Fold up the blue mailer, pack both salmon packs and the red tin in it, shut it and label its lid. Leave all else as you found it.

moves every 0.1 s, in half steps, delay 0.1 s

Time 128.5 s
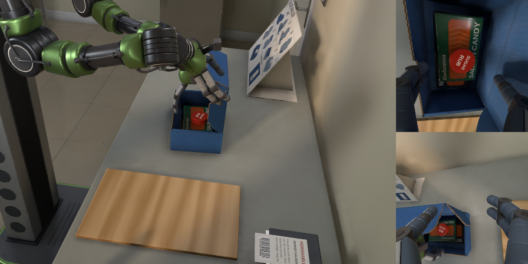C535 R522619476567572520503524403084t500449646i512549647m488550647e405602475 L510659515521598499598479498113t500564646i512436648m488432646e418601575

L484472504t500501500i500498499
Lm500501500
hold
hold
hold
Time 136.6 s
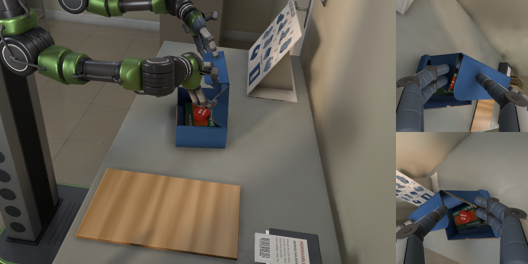C535 R518631489556571542480561423045t500468645i512529647m488530647e401603477 L520631545552572454515439422046t500532646i512470646m488468647e402604591

hold
Lt500498500m500505499
R496504502523500503500 L497506494478500503500
R495512507559500505500 L497516488444502507500
R497514506567500506500 L497518490435502508500
R498508502549500504500 L499512494452500506500
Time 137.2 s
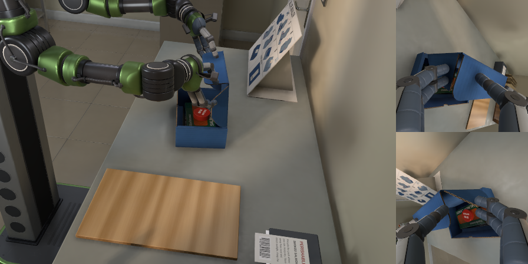C535 R518632489555567551480569431044t500469645i512530647m488530646e402603476 L520632544551567446516431429043t500531646i512470646m488470647e402604591

hold
Lt500499499
hold
Lm500500499
Ri500501500 Lt500498500i500500501
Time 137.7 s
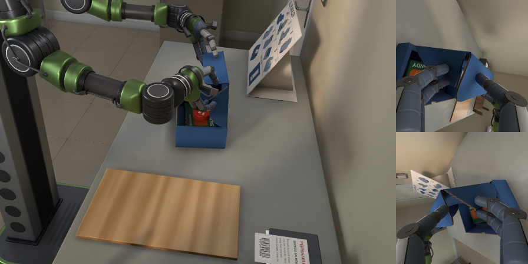C535 R518633490554555564478582447044t500469645i512530647m488530646e404602475 L520633544549556433518418445043t500531645i512470646m488472646e404604591

hold
Lm500499500
Li500501500m500498501
R500500498
Li500502500
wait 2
